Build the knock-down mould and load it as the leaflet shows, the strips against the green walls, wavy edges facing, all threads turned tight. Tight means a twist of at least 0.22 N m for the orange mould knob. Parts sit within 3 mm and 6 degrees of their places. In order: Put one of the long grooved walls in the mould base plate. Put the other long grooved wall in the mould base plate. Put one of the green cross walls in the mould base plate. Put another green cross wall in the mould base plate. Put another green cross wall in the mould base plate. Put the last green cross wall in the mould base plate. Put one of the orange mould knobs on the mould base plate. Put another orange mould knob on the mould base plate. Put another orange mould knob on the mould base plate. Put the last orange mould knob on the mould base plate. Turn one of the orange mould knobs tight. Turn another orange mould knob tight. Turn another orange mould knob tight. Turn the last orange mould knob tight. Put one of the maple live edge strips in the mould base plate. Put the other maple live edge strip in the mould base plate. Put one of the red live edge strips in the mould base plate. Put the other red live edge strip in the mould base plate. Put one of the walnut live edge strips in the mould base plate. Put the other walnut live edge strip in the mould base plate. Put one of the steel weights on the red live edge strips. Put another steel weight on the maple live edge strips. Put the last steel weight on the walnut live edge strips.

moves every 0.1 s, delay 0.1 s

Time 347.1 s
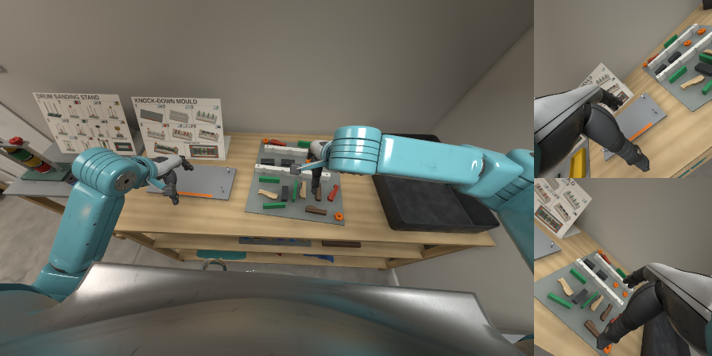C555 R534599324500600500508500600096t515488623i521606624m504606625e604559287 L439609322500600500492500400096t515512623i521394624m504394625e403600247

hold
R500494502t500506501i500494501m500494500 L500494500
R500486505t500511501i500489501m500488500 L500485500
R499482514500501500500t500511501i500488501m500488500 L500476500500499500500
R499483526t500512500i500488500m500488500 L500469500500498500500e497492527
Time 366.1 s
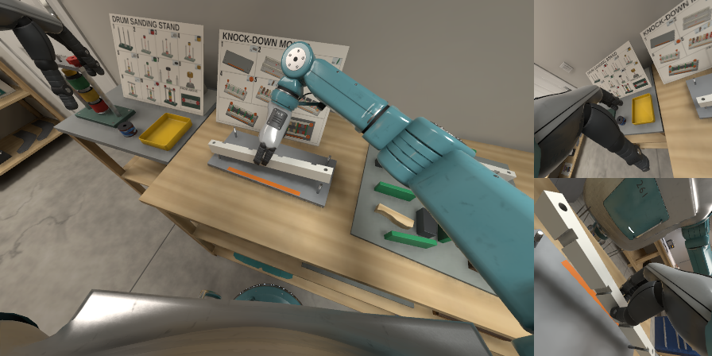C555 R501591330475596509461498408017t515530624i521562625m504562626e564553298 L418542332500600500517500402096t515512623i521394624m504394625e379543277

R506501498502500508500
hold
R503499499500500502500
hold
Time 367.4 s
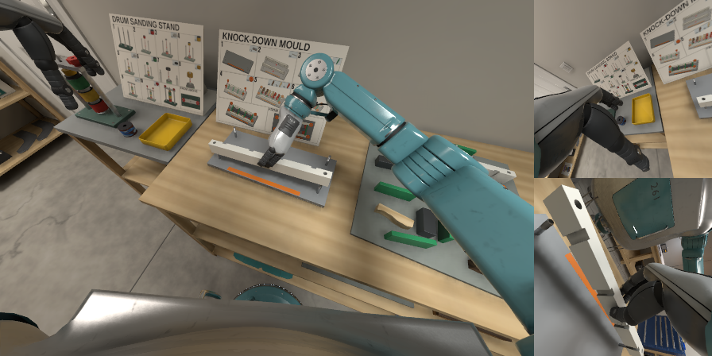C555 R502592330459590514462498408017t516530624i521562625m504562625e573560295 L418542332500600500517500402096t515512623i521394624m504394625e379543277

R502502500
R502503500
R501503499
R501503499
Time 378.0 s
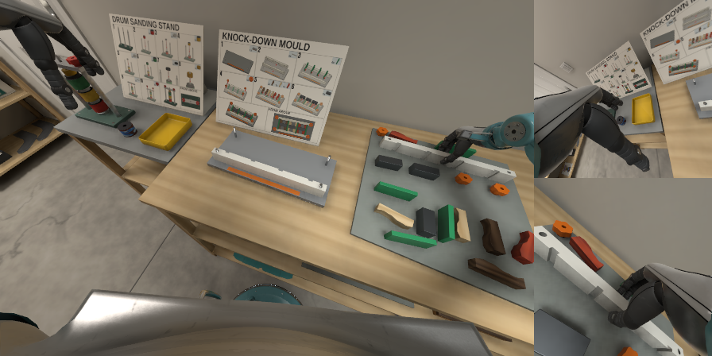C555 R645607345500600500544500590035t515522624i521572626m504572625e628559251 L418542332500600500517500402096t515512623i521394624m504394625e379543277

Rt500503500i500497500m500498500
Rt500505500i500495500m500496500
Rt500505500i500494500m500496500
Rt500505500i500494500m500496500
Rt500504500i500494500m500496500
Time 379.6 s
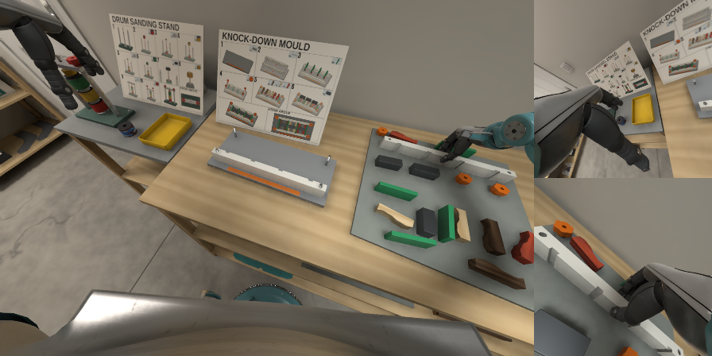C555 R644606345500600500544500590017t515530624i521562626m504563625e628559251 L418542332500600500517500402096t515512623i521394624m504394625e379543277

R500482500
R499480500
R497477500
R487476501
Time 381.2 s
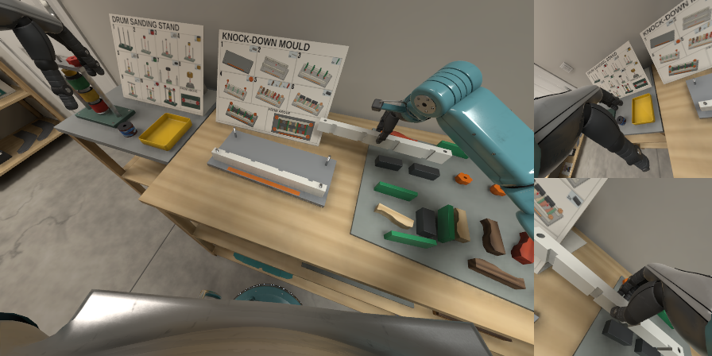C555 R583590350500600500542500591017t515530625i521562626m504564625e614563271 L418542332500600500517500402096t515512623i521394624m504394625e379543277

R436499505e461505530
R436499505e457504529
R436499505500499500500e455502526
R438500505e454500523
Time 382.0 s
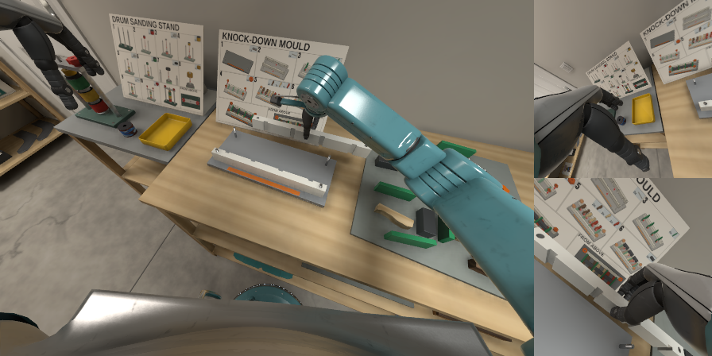C555 R530590355500600500541500591017t515530625i521562626m504564625e578564293 L418542332500600500517500402096t515512623i521394624m504394625e379543277

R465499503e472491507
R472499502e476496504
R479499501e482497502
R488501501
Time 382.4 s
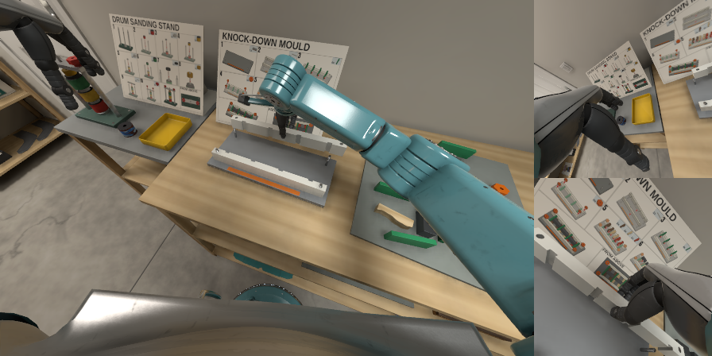C555 R515590356500600500540500592017t515530625i521562626m504564625e566560296 L418542332500600500517500402096t515512623i521394624m504394625e379543277

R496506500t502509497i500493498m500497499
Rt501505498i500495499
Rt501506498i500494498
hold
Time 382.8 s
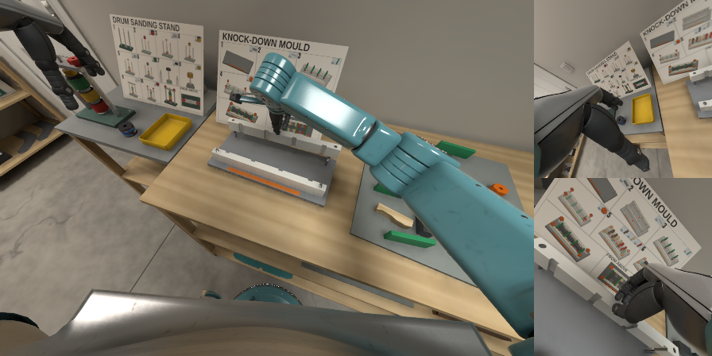C555 R511589357500600501540499592007t516537623i521557625m504561624e563559297 L418542332500600500517500402096t515512623i521394624m504394625e379543277

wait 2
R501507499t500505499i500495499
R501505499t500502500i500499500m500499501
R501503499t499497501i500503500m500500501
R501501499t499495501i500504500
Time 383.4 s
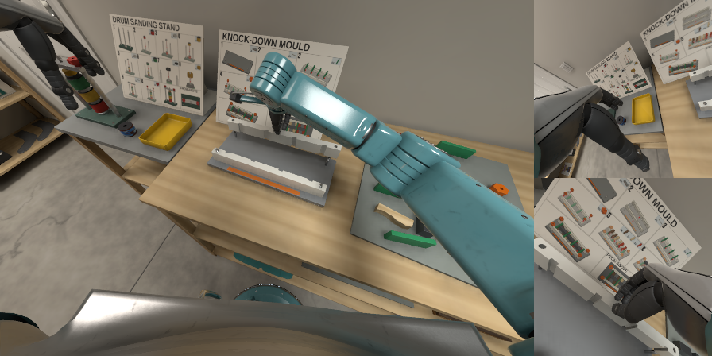C555 R511589357500600501540499592007t516537623i521557625m504561625e563559297 L418542332500600500517500402096t515512623i521394624m504394625e379543277

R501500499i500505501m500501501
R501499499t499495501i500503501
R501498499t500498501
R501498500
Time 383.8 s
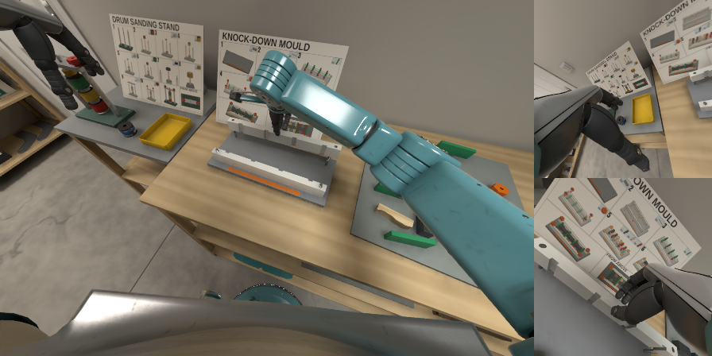C555 R512588357500600500540500592015t515532624i521562626m504562626e563559297 L418542332500600500517500402096t515512623i521394624m504394625e379543277

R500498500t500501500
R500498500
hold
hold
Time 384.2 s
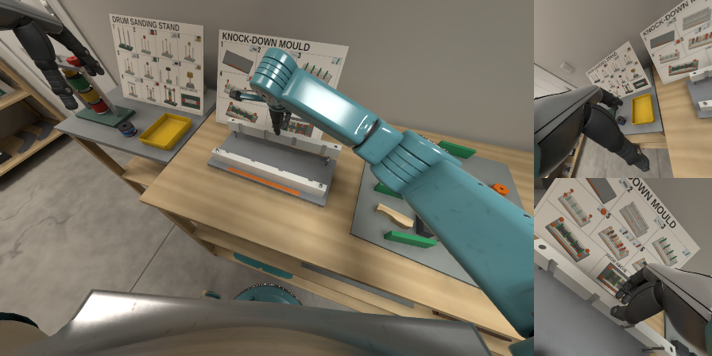C555 R512587357500600500540500592015t515532625i521562626m504562626e563558297 L418542332500600500517500402096t515512623i521394624m504394625e379543277

hold
R503500499500498500500t500495500i500505500m500505500
R505500499500497500500t500490500i500510500m500510500
hold
R501501500500499500500
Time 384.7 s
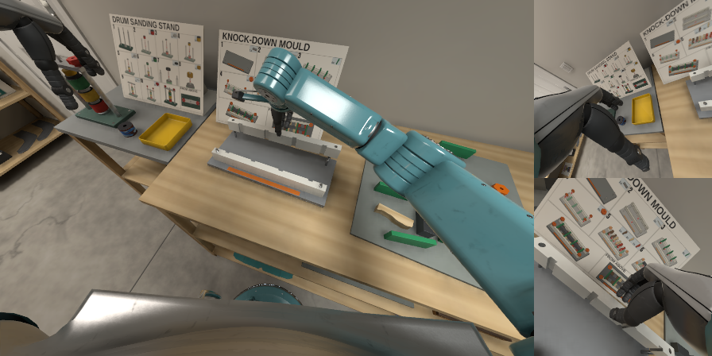C555 R513587356500600500538500593028t515526625i521569626m504569626e564559297 L418542332500600500517500402096t515512623i521394624m504394625e379543277

R500505500
R500510500
R500512500
R500511500
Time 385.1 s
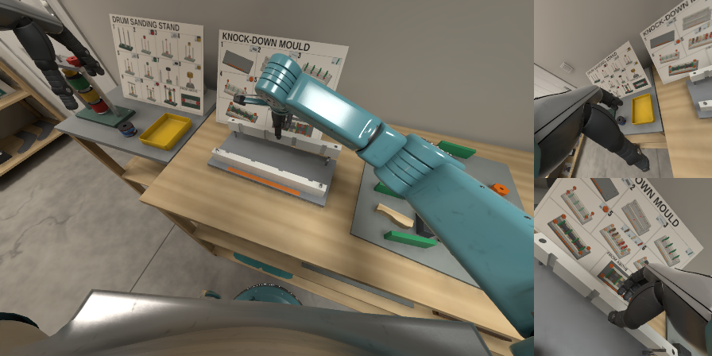C555 R513590356500600500537500593034t515522624i521572626m504572626e565560296 L418542332500600500517500402096t515512623i521394624m504394625e379543277

R500508500
R500506500
hold
hold
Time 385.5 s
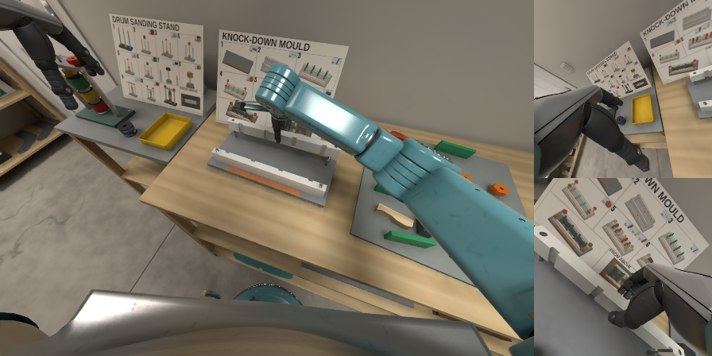C555 R513593356500600500537500593035t515522624i521572626m504572626e565562296 L418542332500600500517500402096t515512623i521394624m504394625e379543277

R500500500
hold
Rt500504500i500497500m500496500
Rt500506500i500494500m500494500
Rm500494500
Rt500505500i500494500m500494500
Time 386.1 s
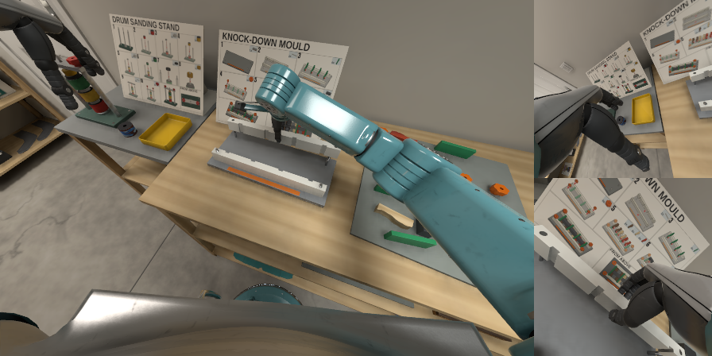C555 R513593356500600500537500593026t515526625i521568626m504567626e565562296 L418542332500600500517500402096t515512623i521394624m504394625e379543277

Rt500505500i500494500m500494500
Ri500494500m500494500
Rt500501499i500498499m500498499
Rt501506498i500496498m500498498
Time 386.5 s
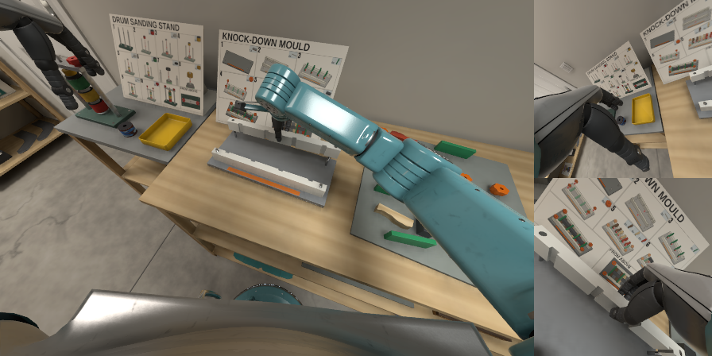C555 R513593356500600500537500593019t515529625i521563626m504562626e565562296 L418542332500600500517500402096t515512623i521394624m504394625e379543277

Rt501512497i500494498m500497498
Rt501515496i499492498m500496498
hold
R500498500m500495498
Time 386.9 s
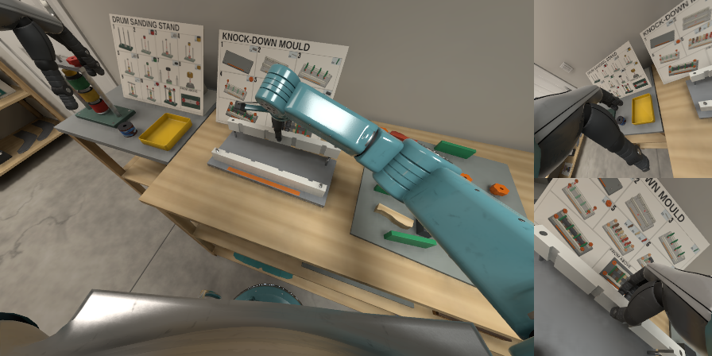C555 R513593356500600500537500593017t515530624i521562625m504563625e565562296 L418542332500600500517500402096t515512623i521394624m504394625e379543277

R500495500
R500493500i500491497
R500494500
R498497501500502500500
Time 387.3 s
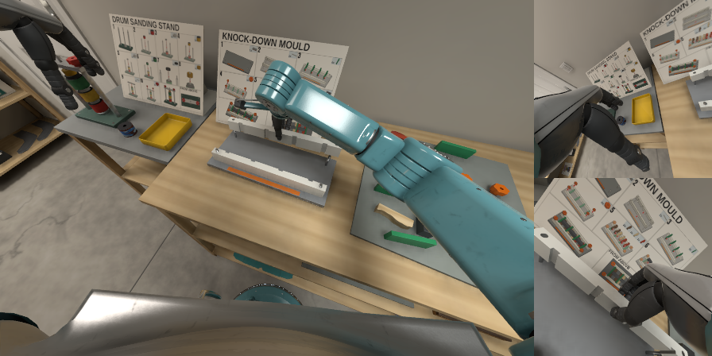C555 R513592356500600500537500593017t515530624i521562625m503563625e565561296 L418542332500600500517500402096t515512623i521394624m504394625e379543277

R496498502500503500500
R496499501500503500500
hold
hold
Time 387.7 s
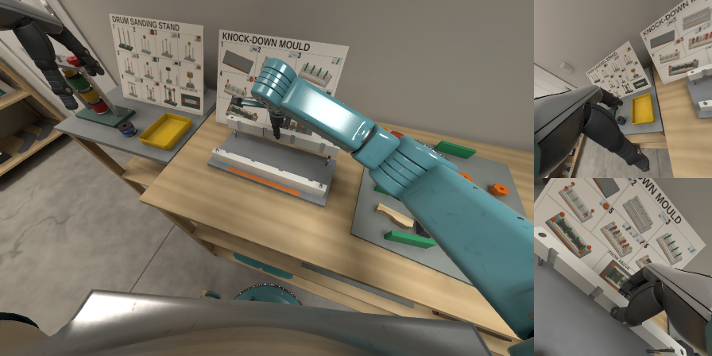C555 R512591357500600500540500591017t515530624i521562625m503563625e563561296 L418542332500600500517500402096t515512623i521394624m504394625e379543277

hold
R500499500
hold
hold
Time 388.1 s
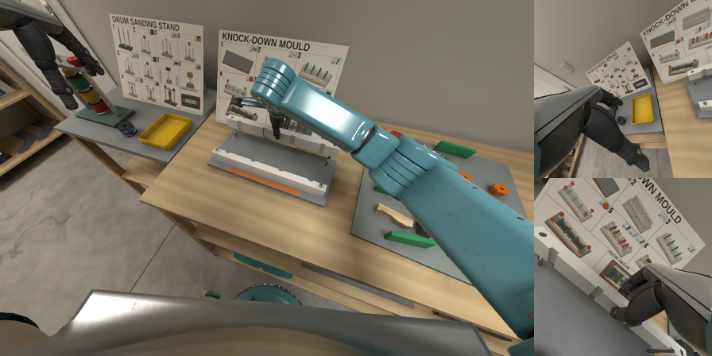C555 R512592357500600500540500591017t515530624i521562625m503563625e563561296 L418542332500600500517500402096t515512623i521394624m504394625e379543277

R500501500500500501500
R500502501501500502500
R501502501
R501502500500500501500
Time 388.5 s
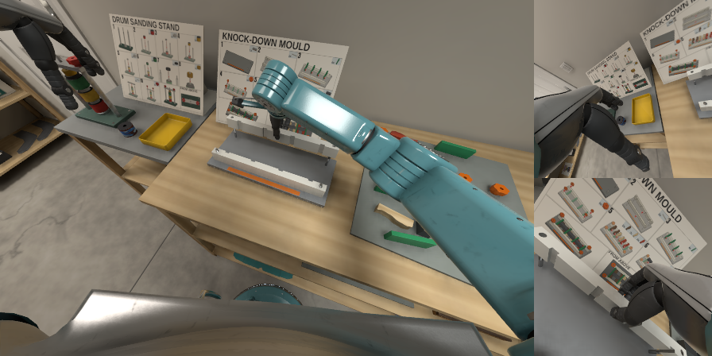C555 R512592357498600501540500592017t515530624i521562625m503563625e563561296 L418542332500600500517500402096t515512623i521394624m504394625e379543277

R500502500
R500502500
R500503500
R500505500
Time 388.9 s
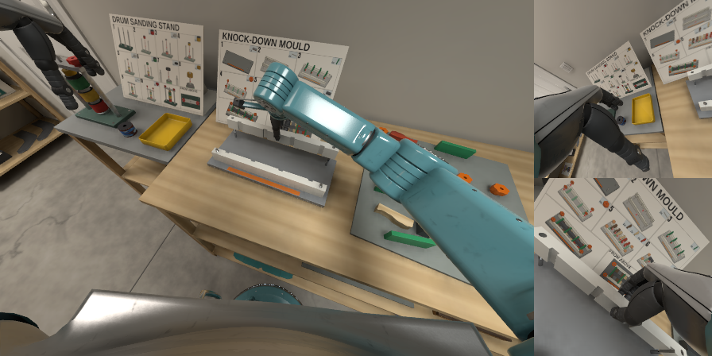C555 R512593357498600500540501592017t515530624i521562625m503563625e564562296 L418542332500600500517500402096t515512623i521394624m504394625e379543277

R500504500
R500503500
hold
hold
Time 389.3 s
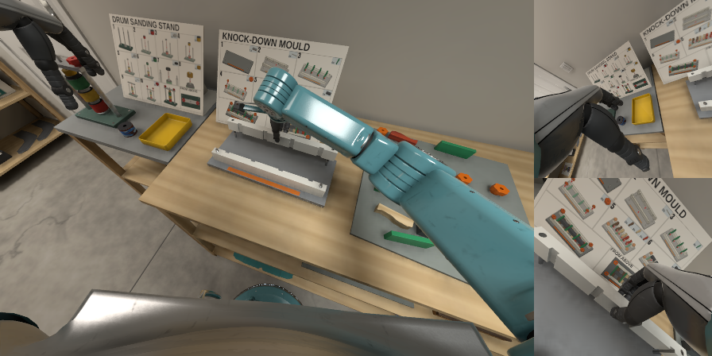C555 R512595357498600500540500592017t515530624i521562625m503563625e564563295 L418542332500600500517500402096t515512623i521394624m504394625e379543277

hold
R500506499
R500512499e503503499
R500515500
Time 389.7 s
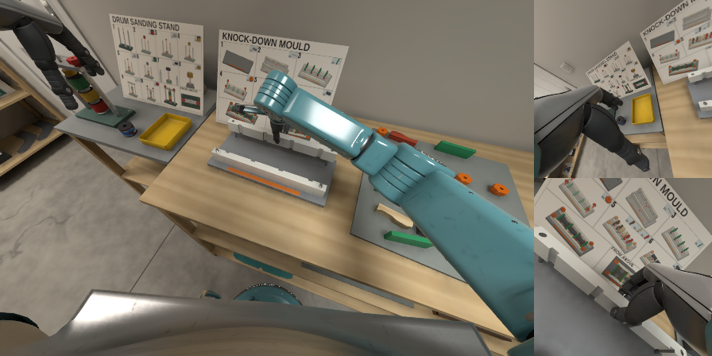C555 R512597357498600500540500592017t515530624i521562625m503563625e564564295 L418542332500600500517500402096t515512623i521394624m504394625e379543277

R500514500
R500513499
R500510500
R500506500
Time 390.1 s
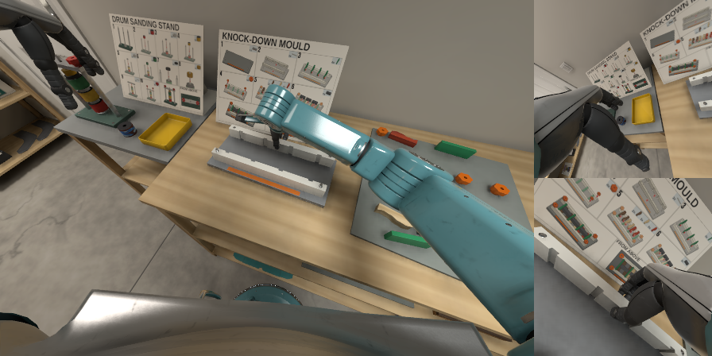C555 R512603357498600501540500592017t515530624i521562625m503563625e564566294 L418542332500600500517500402096t515512623i521394624m504394625e379543277

R499503500
R499501500
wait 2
Rt501507498i500496499m500498499
Rt500499500i500500501m500500501
Ri500501500m500501500
Rt500499500i500501500m500502500
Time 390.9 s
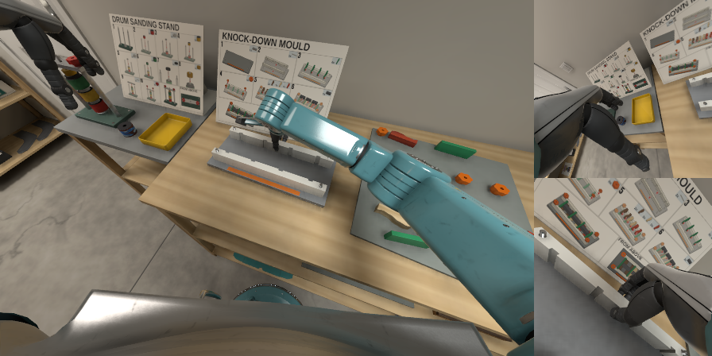C555 R512604357498600501540500592020t515528624i521563626m503564626e564567294 L418542332500600500517500402096t515512623i521394624m504394625e379543277

R500500500t500498500i500502499m500502499
R500498500t500497500i500503500m500503500
R500494500t500494500i500507500m500507500
R500490500
R500487500t501497500m501504500
